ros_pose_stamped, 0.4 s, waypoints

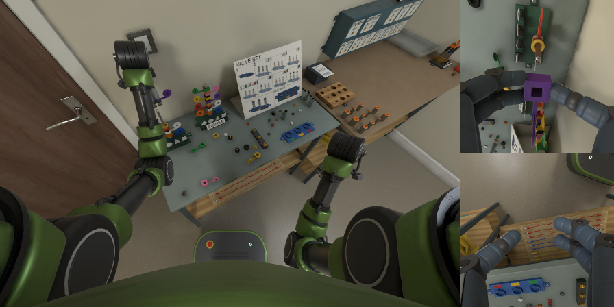R 384 -388 915, 0 -1 -100, -38 93 -1, 38, tips 0 -28 145, 12 27 147, -12 27 147. L 639 308 1042, 0 0 -100, 86 51 0, 21, tips 0 19 129, 12 -19 130, -12 -18 130. Base. Head 0 60. Camera 99 3 1551, 50 0 -87, 0 -100 0
right_pose: {position: {x: 0.3842, y: -0.3880, z: 0.9154}, orientation: {x: 0.193, y: -0.981, z: 0.003, w: 0.000}}
right_gripper: {position: 0.0379}
right_thumb: {thumb_x: 0.0000, thumb_y: -0.0279, thumb_z: 0.1453}
right_index: {index_x: 0.0115, index_y: 0.0271, index_z: 0.1470}
right_middle: {middle_x: -0.0115, middle_y: 0.0271, middle_z: 0.1467}
left_pose: {position: {x: 0.6386, y: 0.3085, z: 1.0420}, orientation: {x: 0.497, y: 0.868, z: -0.001, w: 0.001}}
left_gripper: {position: 0.0208}
left_thumb: {thumb_x: 0.0000, thumb_y: 0.0194, thumb_z: 0.1290}
left_index: {index_x: 0.0115, index_y: -0.0186, index_z: 0.1304}
left_middle: {middle_x: -0.0115, middle_y: -0.0184, middle_z: 0.1305}
base: {forward: 0.0000, left: 0.0000, turn_left: 0.000}
head: {pan: -0.001, tilt: 1.047}

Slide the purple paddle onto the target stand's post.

right_pose: {position: {x: 0.3845, y: -0.3887, z: 0.9150}, orientation: {x: 0.193, y: -0.981, z: 0.002, w: 0.000}}
right_gripper: {position: 0.0377}
right_thumb: {thumb_x: 0.0000, thumb_y: -0.0280, thumb_z: 0.1453}
right_index: {index_x: 0.0115, index_y: 0.0270, index_z: 0.1470}
right_middle: {middle_x: -0.0115, middle_y: 0.0272, middle_z: 0.1467}
left_pose: {position: {x: 0.6388, y: 0.3075, z: 1.0426}, orientation: {x: 0.497, y: 0.868, z: 0.000, w: 0.001}}
left_gripper: {position: 0.0057}
left_thumb: {thumb_x: 0.0000, thumb_y: 0.0110, thumb_z: 0.1254}
left_index: {index_x: 0.0115, index_y: -0.0110, index_z: 0.1274}
left_middle: {middle_x: -0.0115, middle_y: -0.0108, middle_z: 0.1275}
base: {forward: -0.0115, left: 0.0296, turn_left: -0.031}
